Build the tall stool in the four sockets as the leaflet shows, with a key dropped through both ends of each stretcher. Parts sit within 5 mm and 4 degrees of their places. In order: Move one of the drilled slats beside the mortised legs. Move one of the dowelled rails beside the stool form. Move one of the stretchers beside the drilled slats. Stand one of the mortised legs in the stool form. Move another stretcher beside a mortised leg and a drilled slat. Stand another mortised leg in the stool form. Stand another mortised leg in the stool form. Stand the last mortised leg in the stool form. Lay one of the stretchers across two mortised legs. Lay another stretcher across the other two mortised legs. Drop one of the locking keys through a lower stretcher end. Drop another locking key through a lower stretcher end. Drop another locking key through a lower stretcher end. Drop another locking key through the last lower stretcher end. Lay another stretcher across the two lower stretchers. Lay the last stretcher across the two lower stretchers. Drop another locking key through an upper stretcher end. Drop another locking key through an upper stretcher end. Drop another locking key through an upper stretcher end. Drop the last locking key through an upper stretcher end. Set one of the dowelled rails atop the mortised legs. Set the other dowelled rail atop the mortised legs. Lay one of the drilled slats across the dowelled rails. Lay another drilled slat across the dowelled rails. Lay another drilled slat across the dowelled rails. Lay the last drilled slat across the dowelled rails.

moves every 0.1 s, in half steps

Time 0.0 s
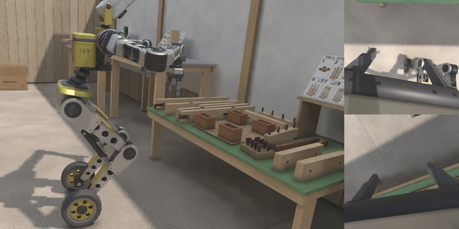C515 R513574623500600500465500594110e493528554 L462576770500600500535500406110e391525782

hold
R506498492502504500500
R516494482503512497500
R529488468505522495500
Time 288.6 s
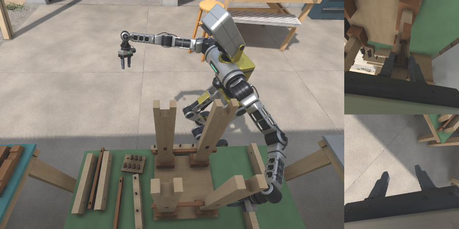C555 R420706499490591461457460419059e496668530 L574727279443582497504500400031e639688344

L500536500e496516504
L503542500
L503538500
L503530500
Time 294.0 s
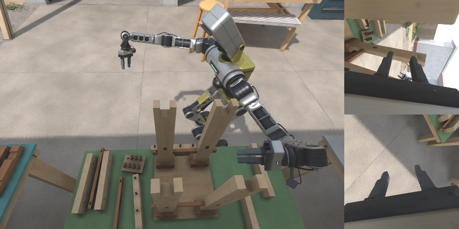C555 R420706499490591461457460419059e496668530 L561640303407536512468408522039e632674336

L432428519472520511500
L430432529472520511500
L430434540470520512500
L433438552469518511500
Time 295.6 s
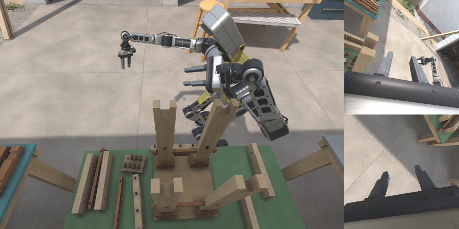C555 R420706499490591461457460419059e496668530 L513604366411537527509457590039e604639333

L476506604476506498500e469452519
L478510603475506497500e470448524
L481514603476506496500e464444529
L481520603475506494500e459444535
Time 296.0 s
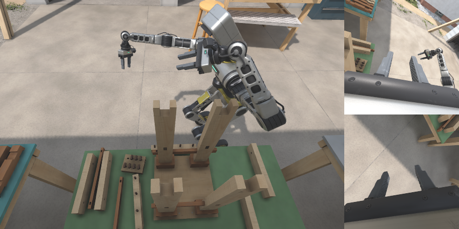C555 R420706499490591461457460419059e496668530 L508606388413544523512474596039e597628338

L482524602473506493500e457442542
L488522579479504493500
L494510537489502497500
L500502506
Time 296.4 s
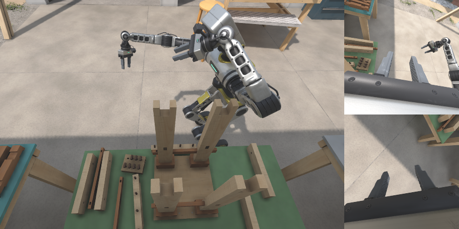C555 R420706499490591461457460419059e496668530 L505610405416551518514489598039e590619345

hold
L500500500
L496510521493500496500
L491526559480502491500
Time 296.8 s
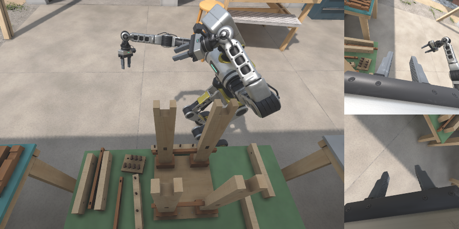C555 R420706499490591461457460419059e496668530 L505611406417552517514490598039e589618346

L486538586470504487500
L486544586468504484500e454446573
L488548573469502483500e460452573
L492538549478502486500
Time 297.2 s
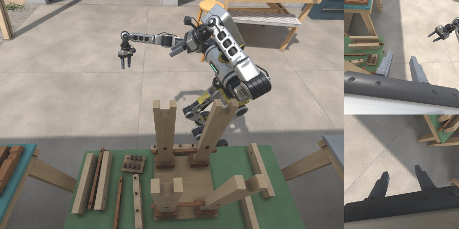C555 R420706499490591461457460419059e496668530 L502620423423564506517511598039e579607361

L497518523490502493500
hold
L501498499500500500500
hold
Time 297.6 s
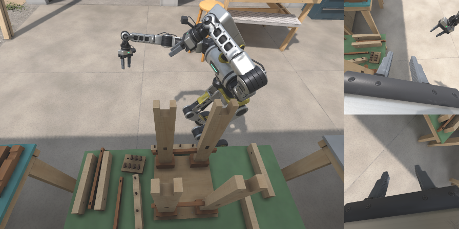C555 R420706499490591461457460419059e496668530 L502622426426567503518515597039e577606364

hold
L463476486
L432456474
L448468478
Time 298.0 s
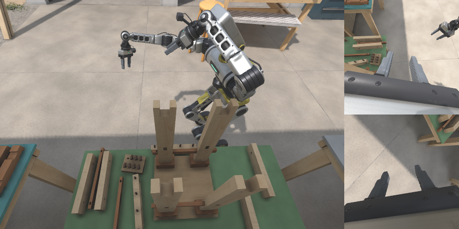C555 R420706499490591461457460419059e496668530 L495617423426567504518515597039e573606365

L482488493
L500498500
hold
B500500499
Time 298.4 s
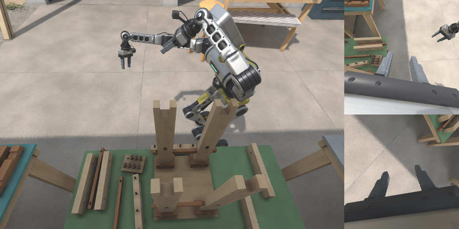C555 R420706499490591461457460419059e496668530 L493616422426567503518515597039e572606366

B500500492
B500500479
B500500465
R500500503 L500500503 B500500452
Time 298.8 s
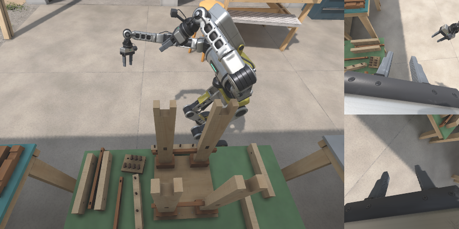C555 R423706509488591461453461421059e500668535 L491616428426567508523515596039e567606367

R501500504 L500500503 B500500441
B500500433
B500500428
B500500426
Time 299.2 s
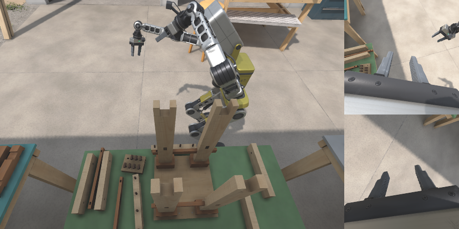C555 R436706542481591464438460432059e517668553 L486616449429567522541515590039e549606375

B500500428
B500500434
B500500442
B500500453
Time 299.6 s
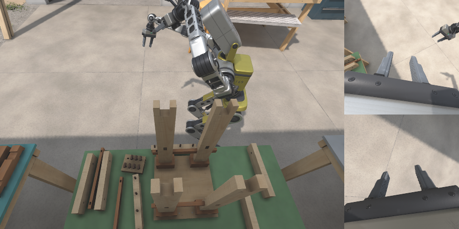C555 R453706569475591468427460444059e537668567 L486616469434567534557515581039e533606386

B500500466
R499500499 B500500480
R497500497 L499500499 B501500494
B507500505
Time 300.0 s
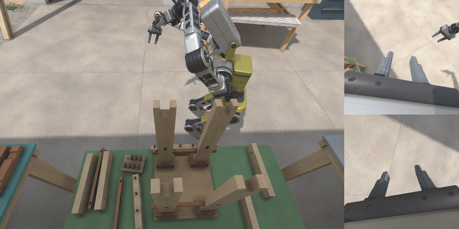C555 R463706582472591470422460451059e544668571 L488616479437567540564515575039e528606391

R497500497 L497500497 B516500512
B527500519
L497502500 B536501525
R499502499 B544501531
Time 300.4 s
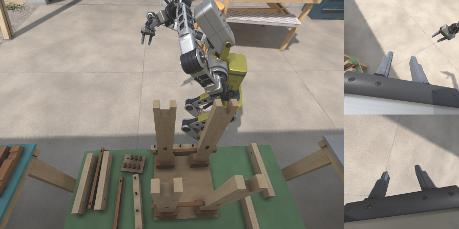C555 R446706576473591469425460447059e528668569 L477616475435567537560515579039e522606389

L499500499 B551502536
R499500499 B557502541
B562503544
R499500499 B566503547
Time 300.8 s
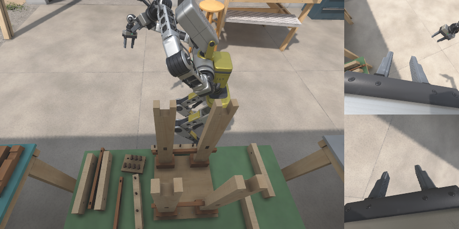C555 R410706561477591466432460438059e492668564 L452616464431567529550515585039e507606384

B569503549
B569503550
B568503549
L501500499 B566503547
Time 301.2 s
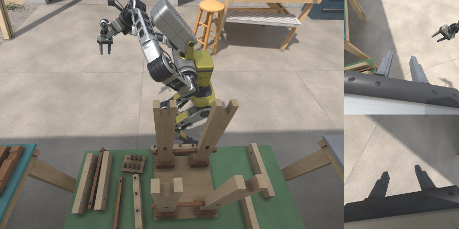C555 R367706536483591463442461429059e448668552 L423616447428567518537515592039e490606376

B564503545
B559502542
B553502538
B545501533
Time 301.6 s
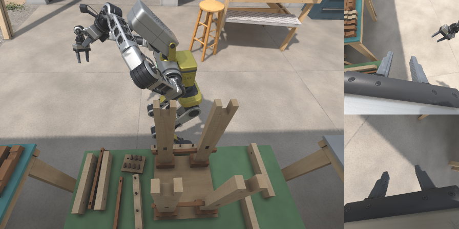C555 R334706510488591461452461422059e412668536 L401616429426567509525515596039e476606367

B538501527
B529501521
B520501514
R503498503 L503500503 B510500507
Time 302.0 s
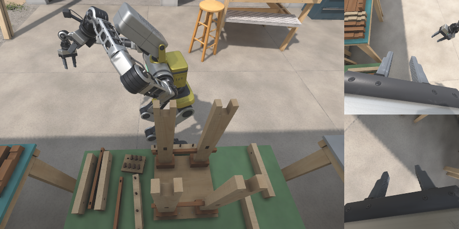C555 R318706495490592461457461419059e394668526 L390616418426567504518515597039e470606362

hold
hold
R500500500 L500498500
hold
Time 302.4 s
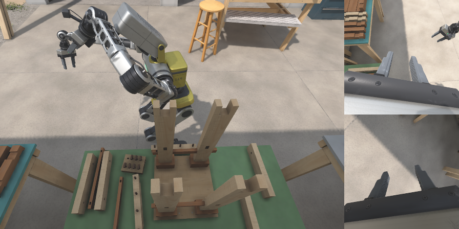C555 R318706495490591461457460419059e394668526 L390616418426567504518515597039e469606362

hold
hold
L500524494499498493500
L500552486499498484500
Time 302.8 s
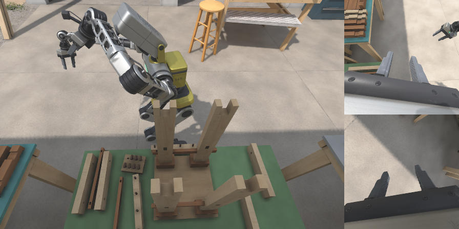C555 R318706495490591461457460419059e393668526 L390619418428569503518515597039e469607361

L499578476499496479500
L500596472499494473500e485522481
L502604470499494470500e482524484
L503604472497494469505e479526484
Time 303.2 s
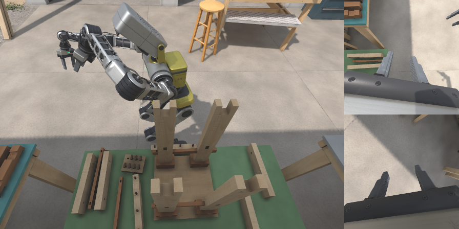C555 R318706495490591461457460419059e393668526 L390640412443582500517512598039e465612357

L505602470497494469500e476528484
L506602469499494470500e478530483
L509602466499494470500e479532484
L510600465497496469500e478534486
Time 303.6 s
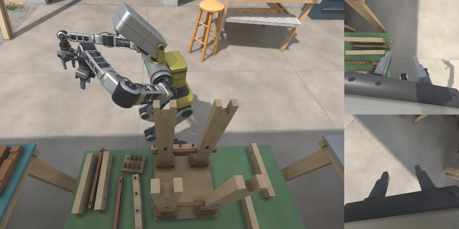C555 R317706495490591461457460419059e393668526 L391662405463593496515510598044e460618354

L512598466497496469500e478536486
L513598465499494470500e478536486
L516596462499494470500e480538486
L517596461497496472500e480540486
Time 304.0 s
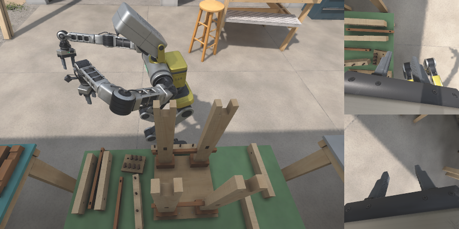C555 R318706495490591461457460419059e393668526 L395683397485599494513508599044e456626351

L517594458497496472500e482542487
L519592456497496472500e483542489
L519592456499496473500e483544489
L520590455499498473500e486544489
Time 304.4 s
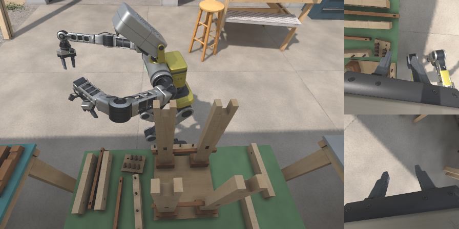C555 R317706495490591461457460419059e393668526 L398703388506600493512506599044e452635348

L520588452499498476500e487542490
L522588451499498476500
L522588448499498479500
L522588448499498479500
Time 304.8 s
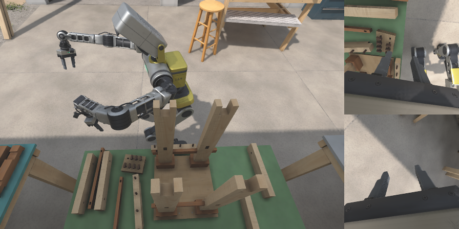C555 R317706495490591461457460419059e393668526 L403723377523597493512504599044e449646345

L522584448500498480500
L523584446499500482500e492544497
L523582446499500482500
L523582446500500483500
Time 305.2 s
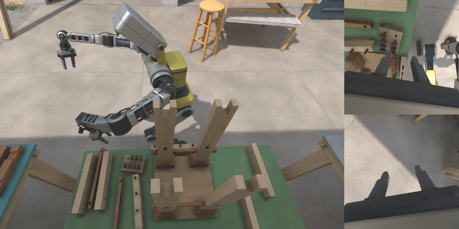C555 R317706495490591461457460419059e393668526 L408741365538592493512503599044e448656345

L525582445499500484500
Re500500500 L525582445499500484500e500566500
L525582445500500486500e500568503
L526582444500500486500e494562511
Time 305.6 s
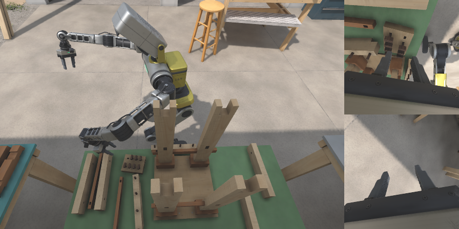C555 R317706495490591461457460419059e393668526 L414759353548587493512501599044e447670345

L526580444500500486500
L523578446499500487500
L519564456499500490500
L514546469499500493500
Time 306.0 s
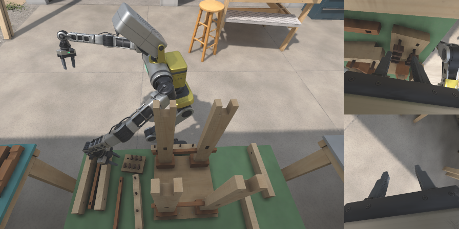C555 R317706495490591461457460419059e393669526 L419774343556582494511500599044e445683350

L506524483
hold
hold
hold
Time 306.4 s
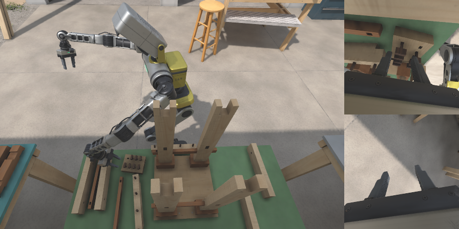C555 R317706495490591461457460419059e393668526 L419776341557582493512500599044e445686352

L516522496500502500500
L530544496
L531544497
L523530497
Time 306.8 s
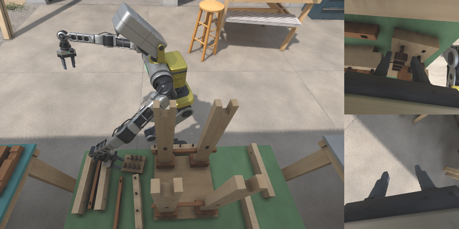C555 R317706495490591461457460419059e393669526 L424783341557582493512500599044e447690351

L516522499
L510516499
L504508499
hold
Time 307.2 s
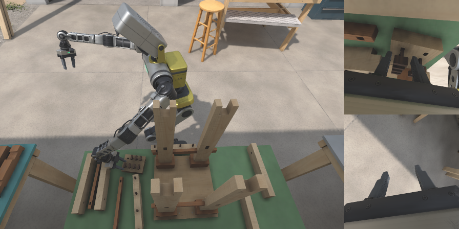C555 R317706495490591461457460419059e393668526 L426786340557582493513500599044e448692351

hold
L500500500500500500460
L500500500500500500460
L500500500500500500460
L500500500500500500490
L500498500500500500490
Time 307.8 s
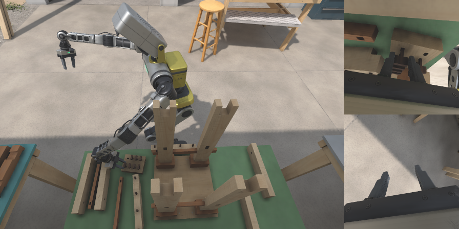C555 R317706495490591461457460419059e393668526 L426786340557582493513500599031e448692351

L500488500500500500490
L501474499
L500452500
L500438500
